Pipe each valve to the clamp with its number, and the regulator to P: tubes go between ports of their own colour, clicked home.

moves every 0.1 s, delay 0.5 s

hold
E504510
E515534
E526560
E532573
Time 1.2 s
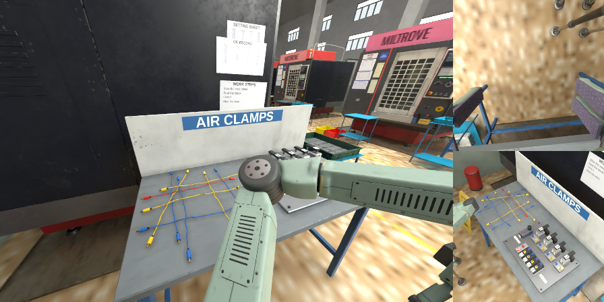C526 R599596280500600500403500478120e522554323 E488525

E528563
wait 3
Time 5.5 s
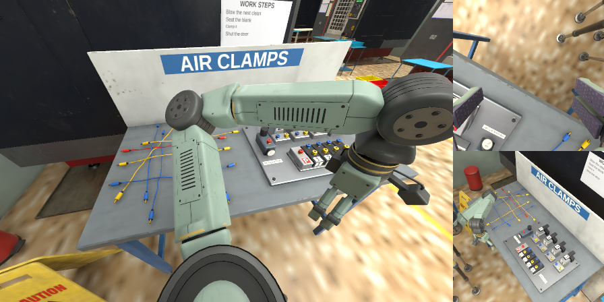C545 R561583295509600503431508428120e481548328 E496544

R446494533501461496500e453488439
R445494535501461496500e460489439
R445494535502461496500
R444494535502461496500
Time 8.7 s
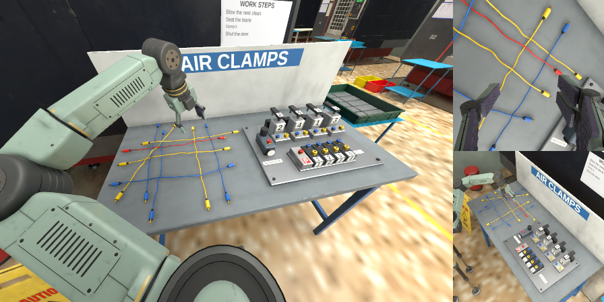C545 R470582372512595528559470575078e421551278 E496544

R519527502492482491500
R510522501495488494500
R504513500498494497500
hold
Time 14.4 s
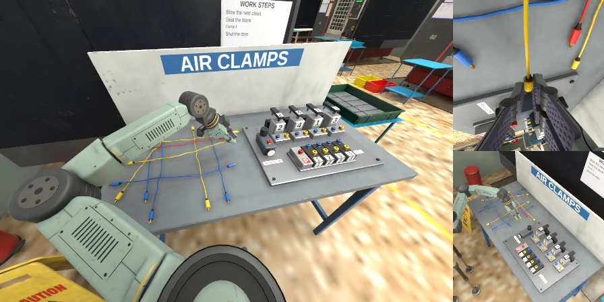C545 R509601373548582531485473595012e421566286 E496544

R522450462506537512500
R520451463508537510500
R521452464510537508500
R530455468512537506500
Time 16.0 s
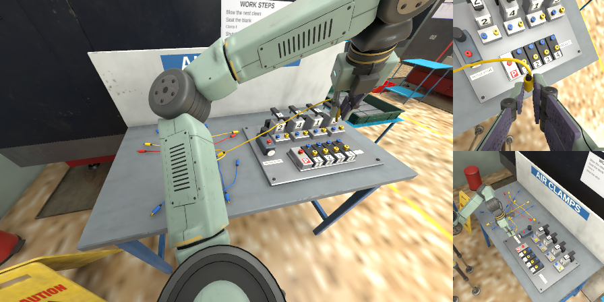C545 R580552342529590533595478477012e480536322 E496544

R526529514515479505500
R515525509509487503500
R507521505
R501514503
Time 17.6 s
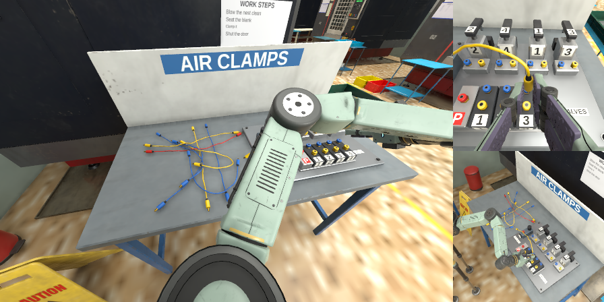C545 R616582360483559579598498522012e536544321 E496544

R499513503
R499509503
R500508503
R500509501
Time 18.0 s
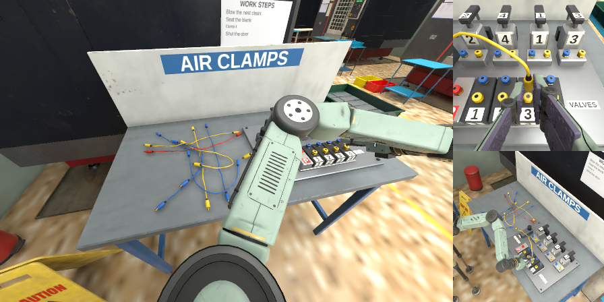C545 R616592359482559579598501522012e537549322 E496544

R500513501498500500500
R500517501497500499500
R500520501496500499500
R500520501495501500500
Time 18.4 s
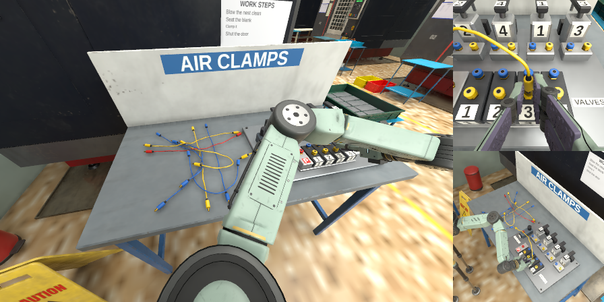C545 R615598360482559579598500522012e537552323 E496544

R500514501
R500506501498500501500
R500500501500500501500
R500499501
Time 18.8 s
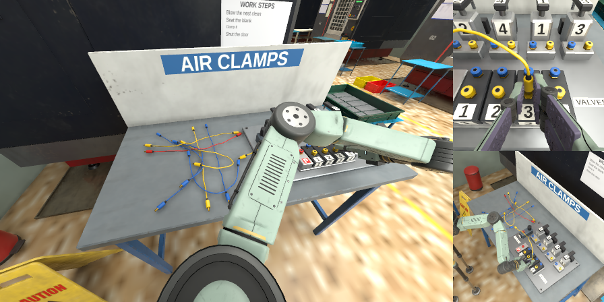C545 R616600361482558579597500522013e538553324 E496544

hold
hold
hold
R500500501500500500510
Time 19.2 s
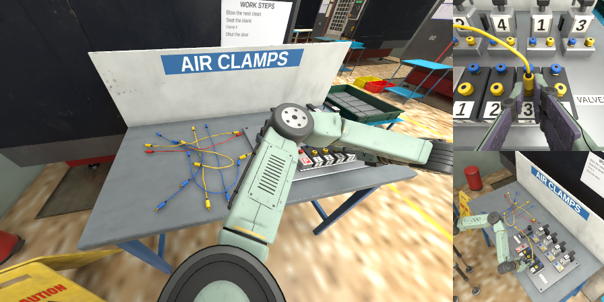C545 R616602360482559579598500522012e538554324 E496544

hold
hold
hold
R500499500499500499500
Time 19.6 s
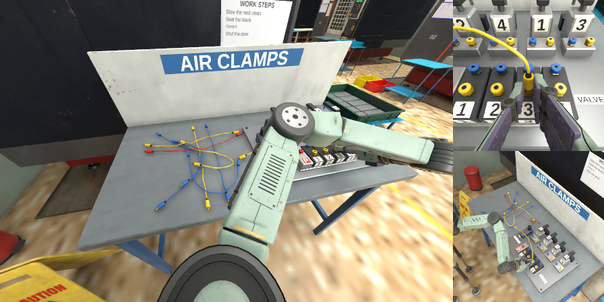C545 R615601360482560578598501522012e537553324 E496544

R500496500493500498500
R500492501485500497500
R499490503478500495500
R499490503474500494500
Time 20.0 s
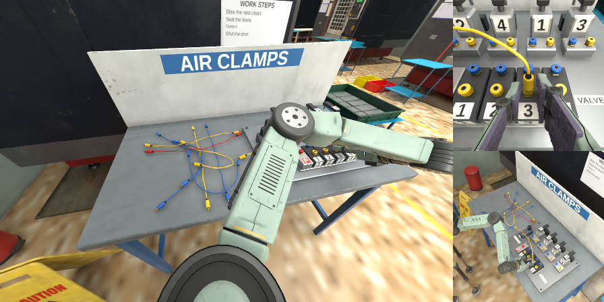C545 R615602360482560578598501522023e537553324 E496544

R499491503473500494500
R499491503473500494500
R499492504473500494500
R499492504474500494500
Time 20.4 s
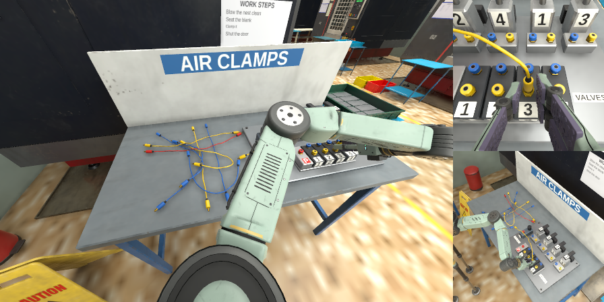C545 R615599360484571569598500522023e535553325 E496544

R499493503478500495500
R500494502483500496477
R500497501490500498500
R500499500
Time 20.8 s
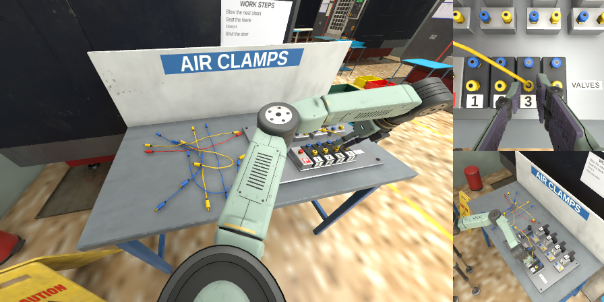C545 R615595362492593535598500522023e532554327 E496544

hold
hold
R500500500
hold
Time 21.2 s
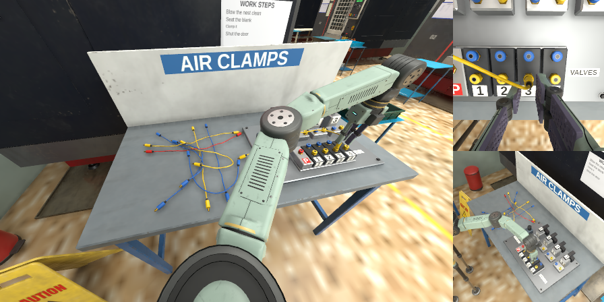C545 R615592363499600505598500522019e535557326 E496544

hold
hold
R500503500
R500507500
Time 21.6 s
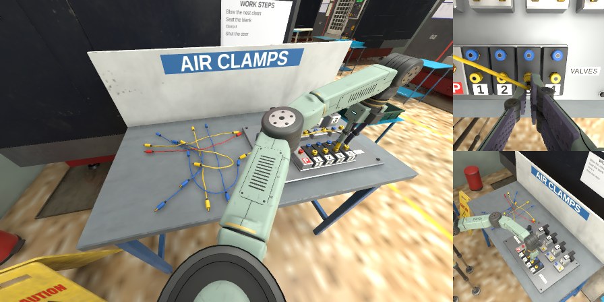C545 R615592363499600504598500522005e536557326 E496544

R500512500
R500517501
R500521501
R500522501
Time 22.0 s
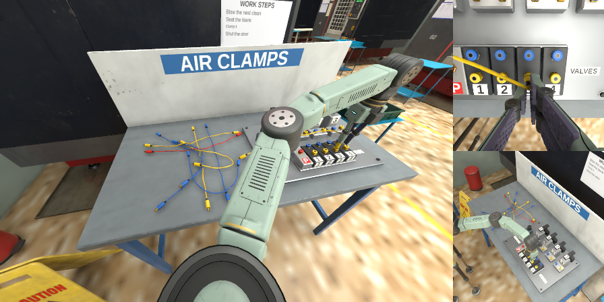C545 R615592363499600505598500522004e536557326 E496544

R500522501
R500521502
R500514502
R500507502
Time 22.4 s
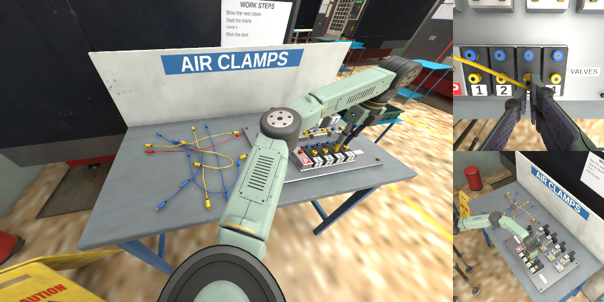C545 R615593363500600506598499522004e535558327 E496544

R500505501
hold
hold
R500501500
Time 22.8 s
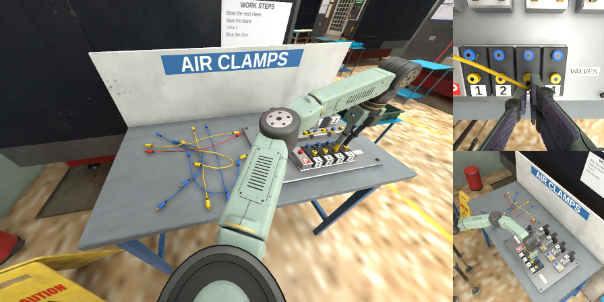C545 R615593363500600506598499522004e535558327 E496544

hold
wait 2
R500501500500500500517
hold
hold
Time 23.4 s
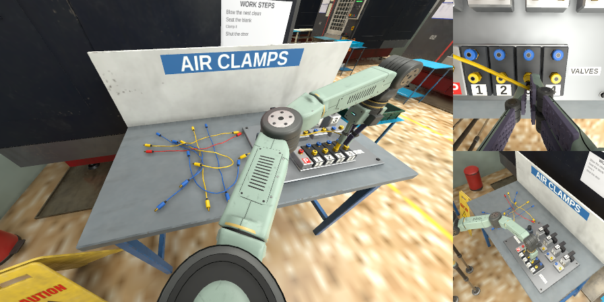C545 R615593363499600505598500522004e535557326 E496544

R500501501
hold
hold
R500494500
R500482500
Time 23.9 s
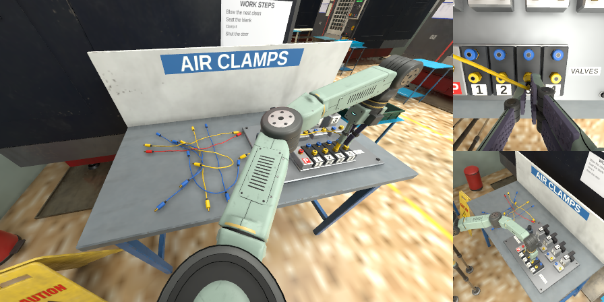C545 R615593363499600505598500522009e535557326 E496544

R500466499
R501451498
R494450498500502501500
R476470500500507502500
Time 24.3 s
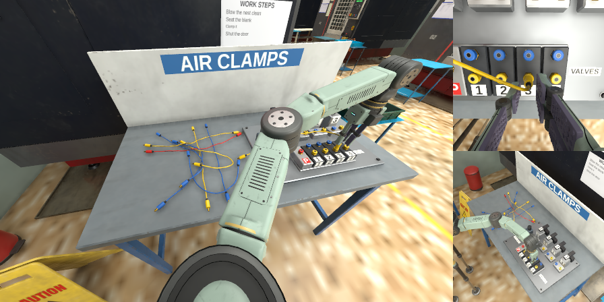C545 R615593363499600505598500522023e535557326 E496544

R457493504499513503500
R442506508498520504500e441501523
R435512508497525506522e437500519
R434515507495528507500e440495511
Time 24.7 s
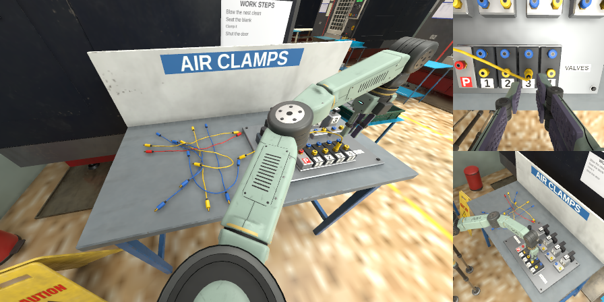C545 R615580363499600504597500522023e539550322 E496544

R432517507492531507500e444497507
R432517508489532507500e450497502
R434518508486532506500e456501501
R433519508484531505500e459500499
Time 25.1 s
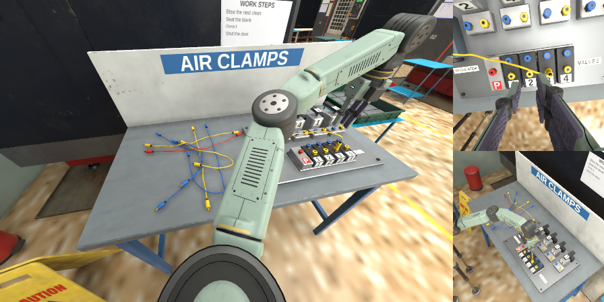C545 R599573364496600504600504504023e525546326 E496544

R435521507484528503500e462505499
R437523507484525501500e463507497
R440526508484522500500e468508497
R450525507487517499500e474508497
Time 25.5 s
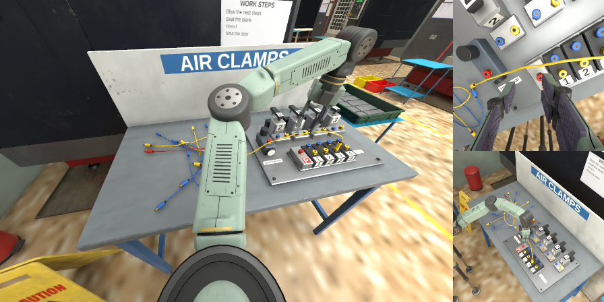C545 R571579367487599498591511461043e501544329 E496544

R463525504490512499500e480509498
R477523502493508499500e488504498
R488518502496504499500e495499498
R495509501499502500500
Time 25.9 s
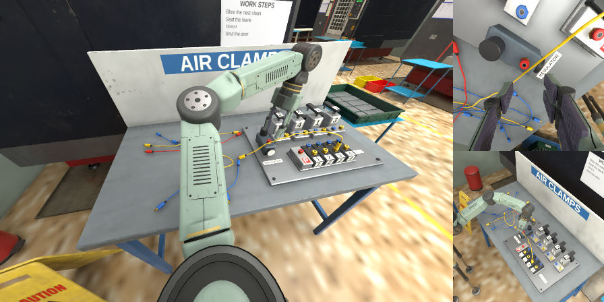C545 R543588370480596483566501425045e484546328 E496544

hold
R501500500500500500500
hold
hold
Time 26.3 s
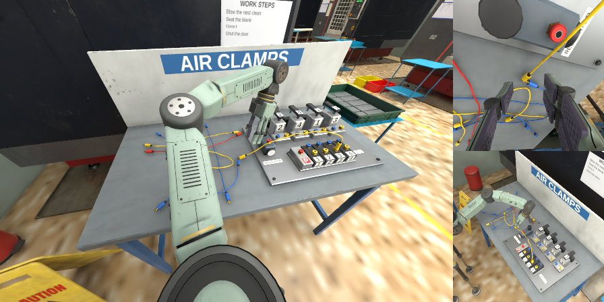C545 R527598371477593472551487415045e475549327 E496544

R495503496500507497479
R490507491499515494500
R488509490498520493500
R490510492498522492500
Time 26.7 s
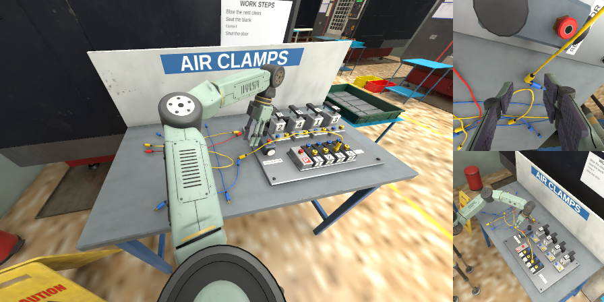C545 R525601372477593471549486414045e475549327 E496544

R492512493498523491500e482499492
R493515493497522492500e484498492
R494518495498514495500e489503496
R496521496499507497500
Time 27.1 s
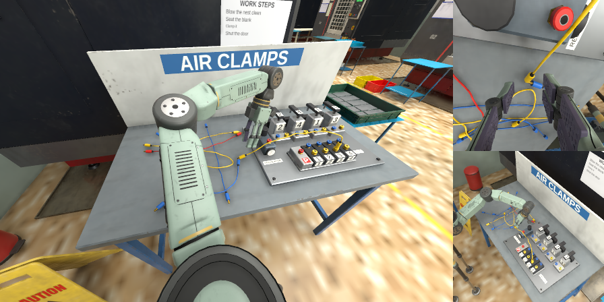C545 R523602370478594473539483409039e470549325 E496544

R497518497
R499512499
R500507500500500500500
R500504500500500500476
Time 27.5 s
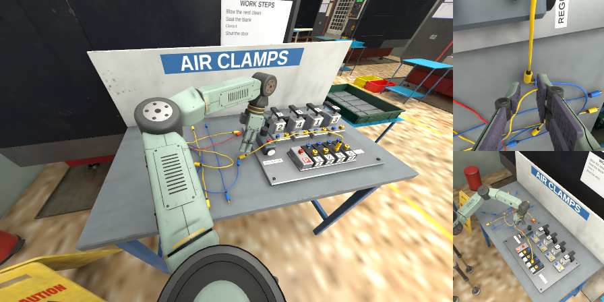C545 R520607367481595477506478403024e463550322 E496544

hold
hold
hold
hold
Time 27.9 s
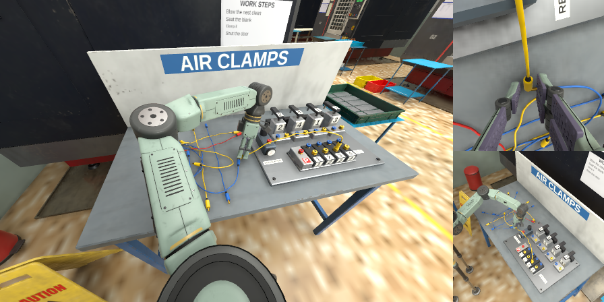C545 R518615365482596477499477403024e460553322 E496544

hold
R500499500
R500495500
R500490500
